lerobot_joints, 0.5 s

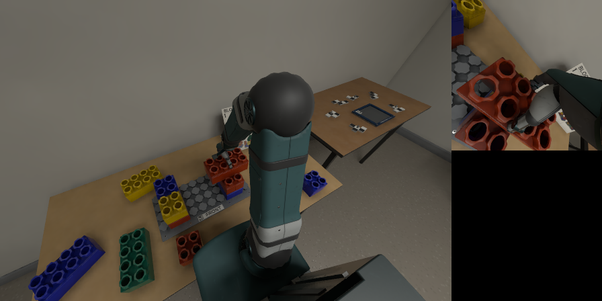R joints 10 14 132 9 -15, 468 -66 211, -20 -13 -97, 98 4 -21, 88, tips 16 -4 125, 21 99 126, 4 100 126. Torso joints 627. Base. Camera 11 141 856, 60 -27 -75, -41 -91 0
{"j1.pos": 9.9, "j2.pos": 13.6, "j3.pos": 132.3, "j4.pos": 8.6, "j5.pos": -15.4, "grip.pos": 92, "thumb_x.pos": 15.6, "thumb_y.pos": -3.6, "thumb_z.pos": 124.6, "index_x.pos": 21.0, "index_y.pos": 99.5, "index_z.pos": 125.5, "middle_x.pos": 4.1, "middle_y.pos": 99.8, "middle_z.pos": 125.6, "t1.pos": 626.6, "forward.pos": 0.0, "left.pos": 0.0, "turn_left.pos": 0.0}

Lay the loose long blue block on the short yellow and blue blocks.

{"j1.pos": 10.0, "j2.pos": 13.7, "j3.pos": 132.4, "j4.pos": 8.4, "j5.pos": -15.4, "grip.pos": 100, "thumb_x.pos": 15.5, "thumb_y.pos": -12.5, "thumb_z.pos": 122.6, "index_x.pos": 21.0, "index_y.pos": 105.5, "index_z.pos": 124.5, "middle_x.pos": 4.1, "middle_y.pos": 106.7, "middle_z.pos": 125.8, "t1.pos": 626.6, "forward.pos": 0.1, "left.pos": 0.0, "turn_left.pos": 0.0}
